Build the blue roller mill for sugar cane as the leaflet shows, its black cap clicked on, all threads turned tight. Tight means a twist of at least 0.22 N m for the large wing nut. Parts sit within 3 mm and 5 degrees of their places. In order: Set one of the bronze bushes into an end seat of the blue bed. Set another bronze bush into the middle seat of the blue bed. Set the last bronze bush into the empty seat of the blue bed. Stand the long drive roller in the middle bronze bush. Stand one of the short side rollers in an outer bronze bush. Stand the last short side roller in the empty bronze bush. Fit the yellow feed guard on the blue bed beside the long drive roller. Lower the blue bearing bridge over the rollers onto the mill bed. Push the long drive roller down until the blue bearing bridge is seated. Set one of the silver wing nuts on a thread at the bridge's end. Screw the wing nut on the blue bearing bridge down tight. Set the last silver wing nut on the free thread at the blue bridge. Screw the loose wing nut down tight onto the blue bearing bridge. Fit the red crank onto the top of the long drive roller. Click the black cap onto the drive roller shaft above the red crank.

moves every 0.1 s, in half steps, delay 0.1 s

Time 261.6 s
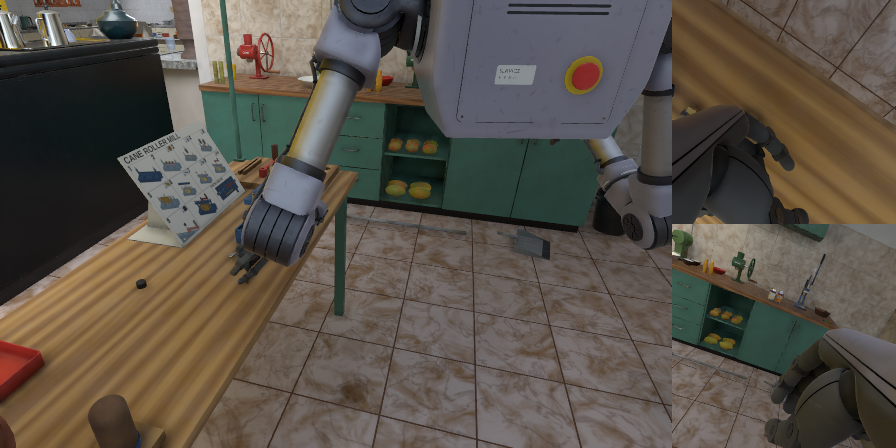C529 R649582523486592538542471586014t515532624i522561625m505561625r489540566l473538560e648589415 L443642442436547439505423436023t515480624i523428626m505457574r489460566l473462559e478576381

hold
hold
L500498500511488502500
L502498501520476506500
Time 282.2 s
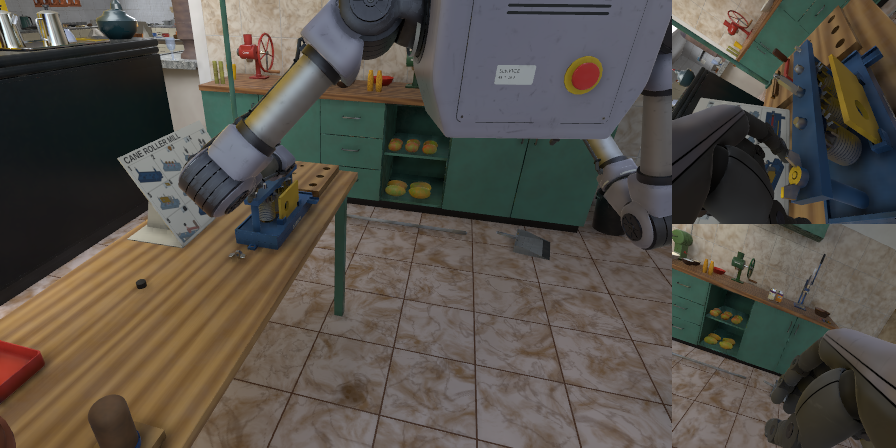C529 R649582524486592538542471586014t515532624i522561625m505561625r489540566l473538560e648589415 L442619509470595506514510401036t515488624i524417626m505457574r489460566l473462560e454568400

L521502456i500501500
L500502455i500503500
L482502458i500505500
L466502467i499506500
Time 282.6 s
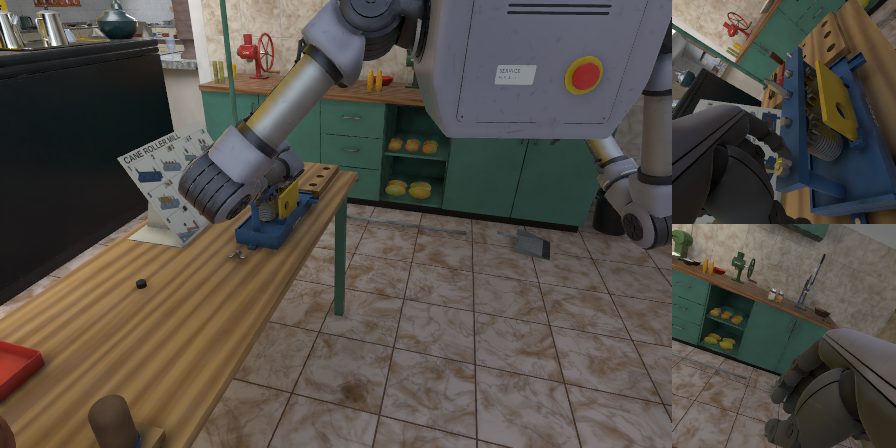C529 R649582524486592538542471586014t515532624i522561625m505561625r489540566l473538560e648589414 L445619501469595506514510402037t515488624i524414626m505457574r489460566l473462560e448560393

L457502482i499507500
L455502504i499506499
L459500524
L472500537
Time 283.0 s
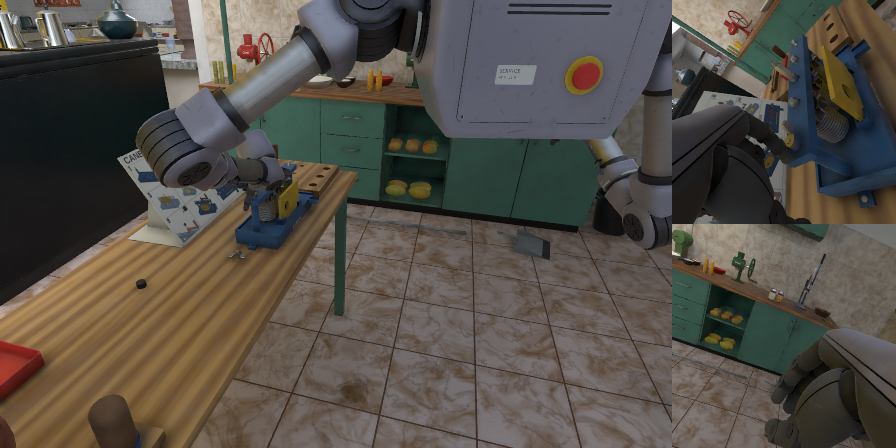C529 R649582523486592538542471586014t515532624i522561625m505561625r489540566l473538560e648589414 L435619500470595506514510401033t515488624i523423625m505457574r489460566l473462560e439549396

L488498545
L507500545i500497501
L526500538i500495501
L541500526i501494501
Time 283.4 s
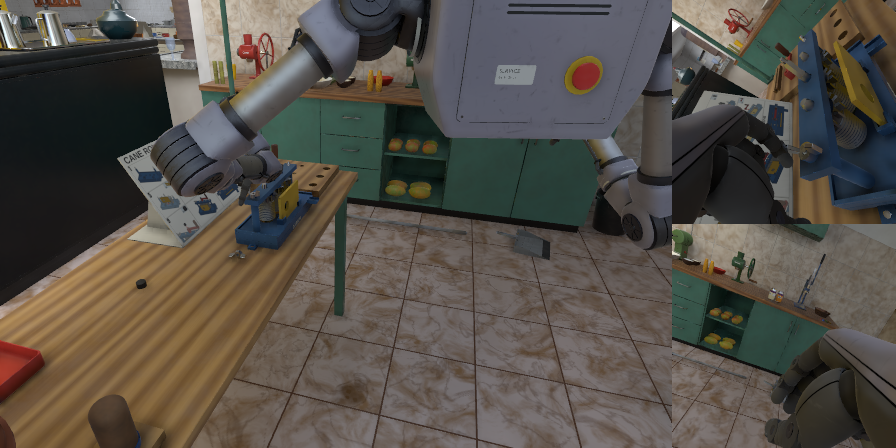C529 R649582523486592538542471586014t515532624i522561625m505561625r489540566l473538560e648589415 L435619507470595506514510401032t515488625i523424625m505457574r489460566l473462560e447562401

L548500507i500495501
L546500487i500496500
L536500469i500498500
L520502458
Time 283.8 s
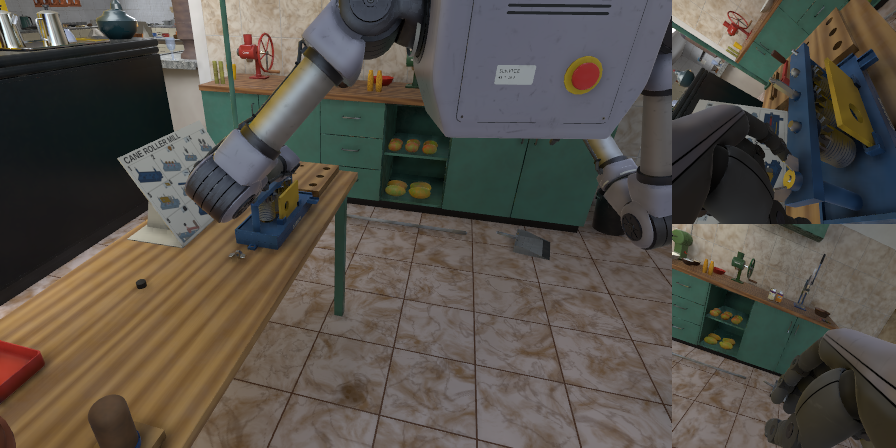C529 R649582524486592538542471586014t515532624i522561625m505561625r489540566l473538560e648589415 L444619507470595506514510401036t515488624i524416626m505457574r489460566l473462560e454568398

L501502453i500503500
L485502457
L466502467i499506500
L457502485i499506500
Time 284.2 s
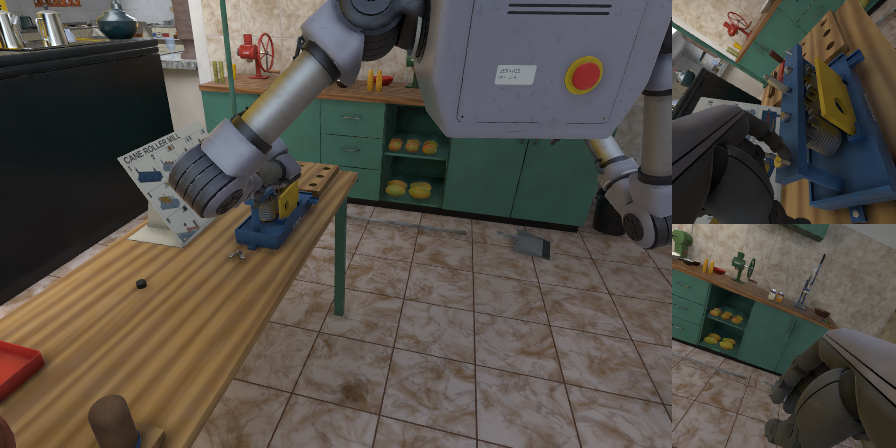C529 R649582524486592538541471586014t515532624i522561625m505561625r489540566l473538560e648589414 L443619499469595506514510401037t515488624i524415626m505457574r489460566l473462560e445556393

L453500503i499506500
L460500522i500504500
L470500536
L489500543
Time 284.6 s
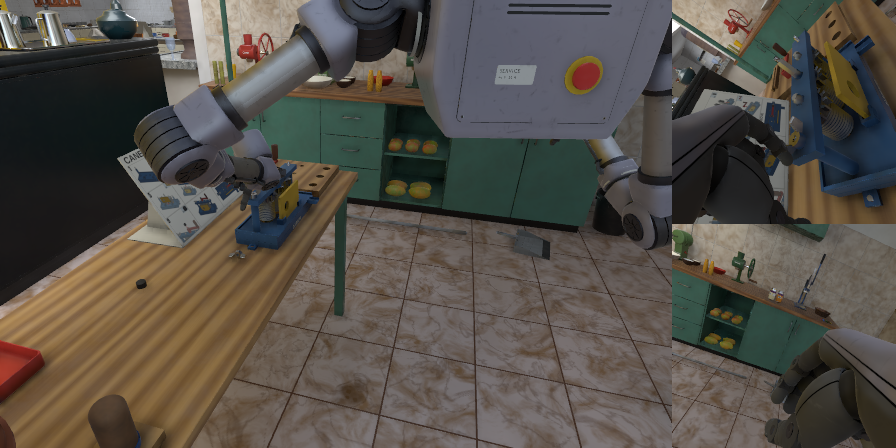C529 R649582523486592538542471586014t515532624i522561625m505561625r489540566l473538560e648589415 L435620500470595506514510401033t515488624i523423626m505457574r489460566l473462560e440551397

L507500545i500497500
L526500538i500495500
L539500520i501494500
L538500507t500498500i500504500
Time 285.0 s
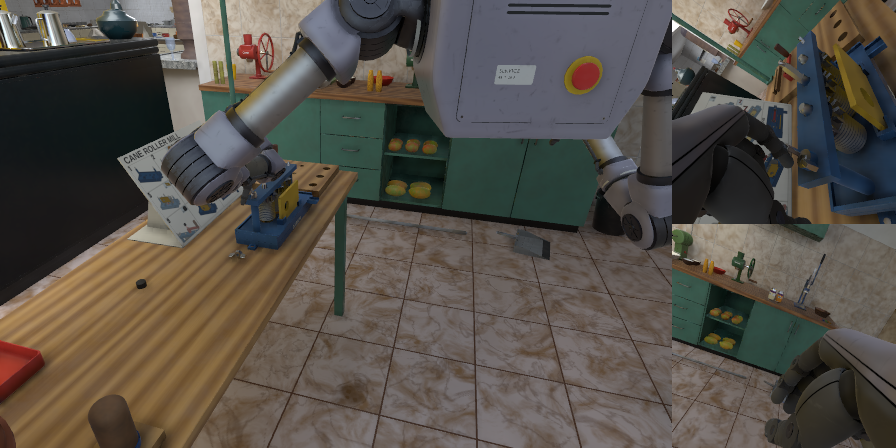C529 R649582524486592538542471586014t515532624i522561625m505561625r489540566l473538560e648589415 L437620508470595506514510401033t515488625i523423626m505457574r489460566l473462560e450565401

L522500502t500494500i499510500
L508500505t500491500i500501500
L502500504t500489500i500497500
L502502504i500500499
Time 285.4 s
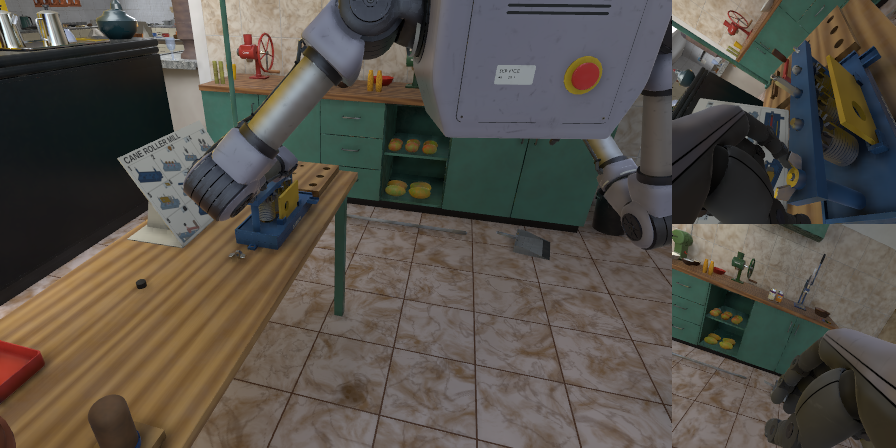C529 R649582524486592538542471586014t515532624i522561625m505561625r489540566l473538560e648589415 L440620509470595506514510401026t515482625i523424626m505457574r489460566l473462560e453568401

L500500504t500496499i499512498r500500499l500500499
L498500506t501487496i498525495m500500497r500500497l500500497
L498500506t502476491i497533489
L500502504t502474491i497531488m500500497r500500497
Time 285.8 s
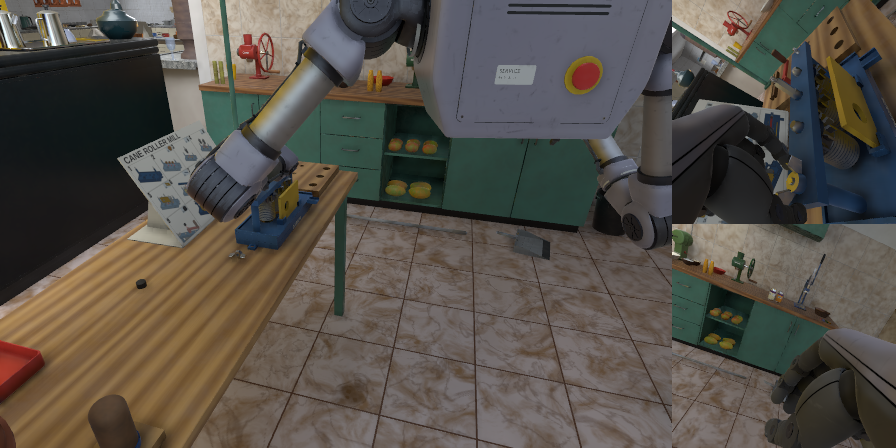C529 R649582524486592538542471586014t515532624i522561625m505561625r489540566l473538560e648589415 L440619511470595506514510401011t516470623i522432625m505457572r489460564l473462558e454569403

L500502500t502480492i497530487m500500497r500500497l500500498
L502502497500500500500t501492498i498522491m500500497l500500498
L503502499t499518507i501489505m500500504r500500504l500500503
L502504501500504500500i501487505
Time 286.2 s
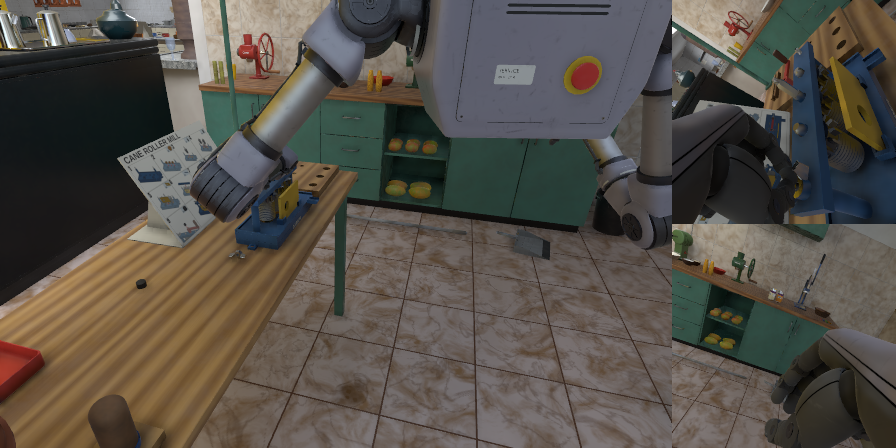C529 R649582524486592538542471586014t515532624i522561625m505561625r489540566l473538560e648589415 L440619512469595506514511402000t515455618i521448621m505457569r489460561l473462555e454570404

L503504499500514500500t499516505i501487504
L503504499500522500500i501486504
L503504499500524500500i501485503
L503504499500520500500i501486502
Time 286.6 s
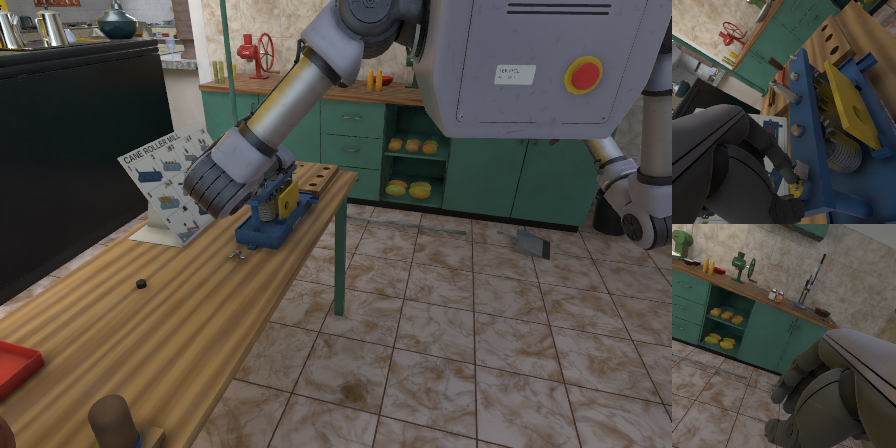C529 R649582523486592538542471586014t515532624i522561625m505561625r489540566l473538560e648589414 L440619512470595509503511401010t515472624i522437626m505457574r489460566l473462559e450565402

Li500499500
Li500504499
hold
hold
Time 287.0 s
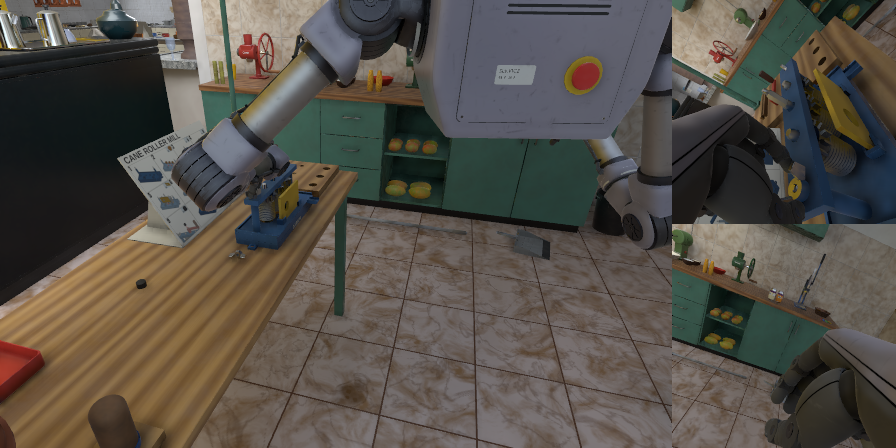C529 R649582524486592538542471586014t515532624i522561625m505561625r489540566l473538560e648589415 L440620512471595511497511401013t514473624i522433626m505457574r489460566l473462559e448564402

L501500498500516500500i500501500
L501500498500532500500
L498500499500540500500
L498500499498538499500
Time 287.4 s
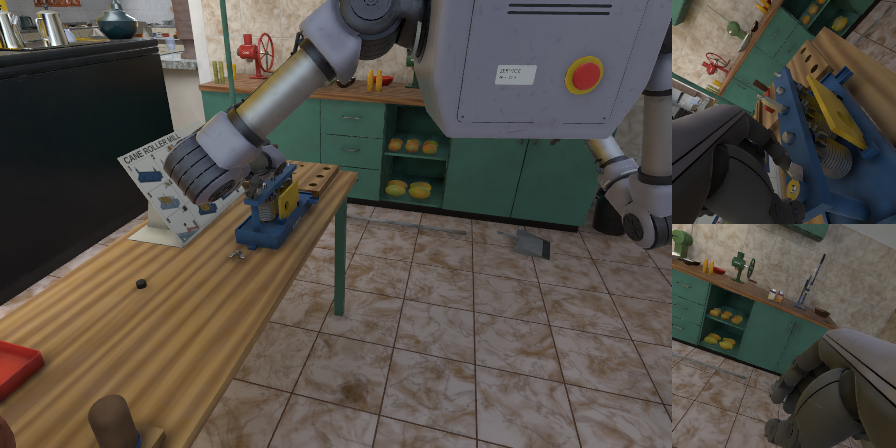C529 R649582524486592538542471586014t515532624i522561625m505561625r489540566l473538560e648589415 L440620512472595515482511402013t514473624i522433626m505457574r489460566l473462559e442556402

L501502498498538499500i500502500
L502502497500538500500
L502502497500540500500i500503500
L500502496500538500500
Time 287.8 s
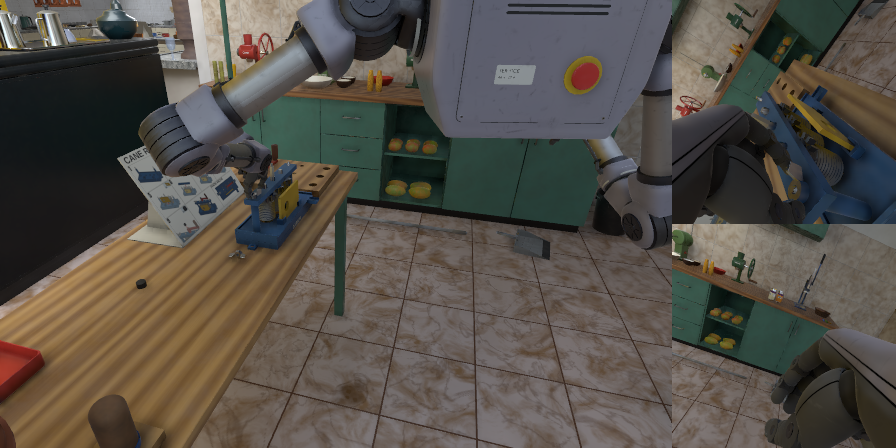C529 R649582524486592538542471586014t515532624i522561625m505561625r489540566l473538560e648589415 L440620513477595522456510411013t514473624i522433626m505457574r489460566l473462559e435546405

L500502496498538499500i500504499
L500502493498538499500
L499502494497540501500
L499502494497538501500i500506498
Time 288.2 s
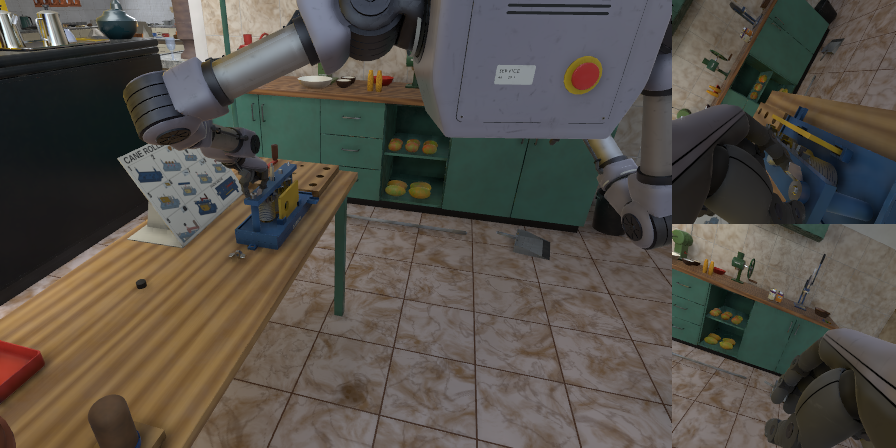C529 R649582524486592538542471586014t515532624i522561625m505561625r489540566l473538560e648589415 L440620513484595528434510426014t515473624i522432626m505457574r489460566l473462559e430536412

L502502494498540499500t500499500
L502502494498542499500
L502500494498542499500t500495499i499509498m500500499r500500499l500500499
L502500494498540499500t501490498i499513497m500500497r500500497l500500497
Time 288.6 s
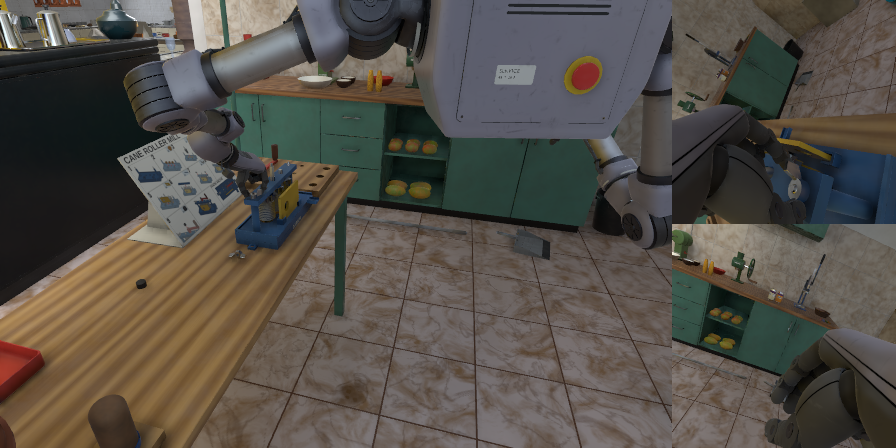C529 R649582524486592538542471586014t515532624i522561625m505561625r489540566l473538560e648589415 L440620513492595531416510447014t516473624i522431626m505457574r489460566l473462559e430538417

L502502494498540499500t501486496i499518495
L502502494498540499500t500486496i499517495m500500497r500500497
L500500493498532499500t499488497m500500497r500500497l500500498
L500500493497524501500t498489497i499514496m500500497l500500498
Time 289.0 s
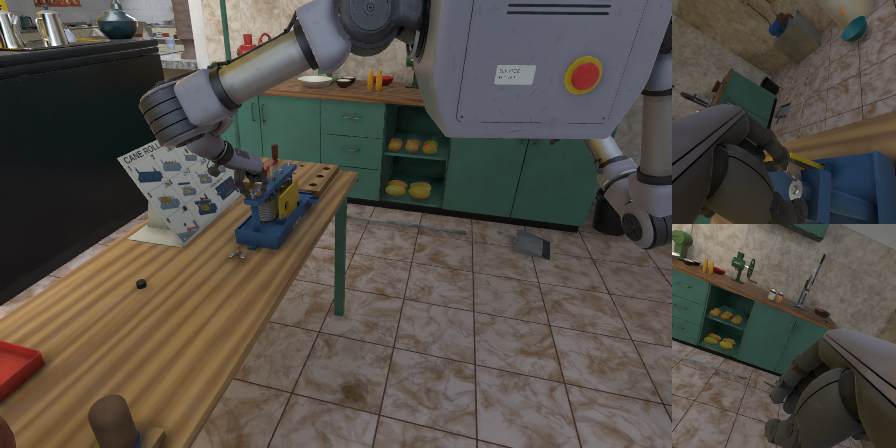C529 R649582524486592538542471586014t515532624i522561625m505561625r489540566l473538560e648589415 L440620513501595532405511470013t518473624i522432626m505457571r489460563l473462556e434546421

L501500491497518501500i499513496m500500497r500500497l500500498
L501500491499516502500t497490498i499512497m500500497r500499497l500499498
L499500497500498500500m500500497l500499498
Lt496490498m500500497r500499497l500499498
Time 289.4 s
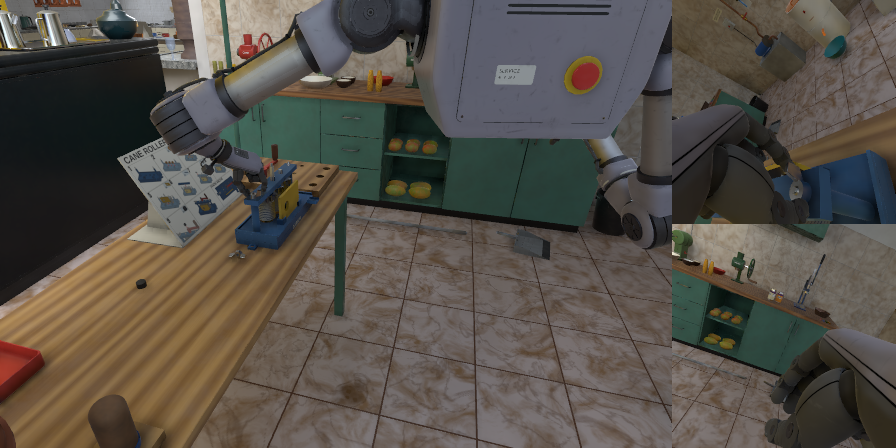C529 R649582524486591538542471586014t515532624i522561625m505561625r489540566l473538560e648589415 L441620513503595532403510479014t519473624i522432626m505457567r488459559l473462554e435548422

hold
Lm500499498r500499498l500499498
Lt499490498
L499500497500498500500t498491498r500499500
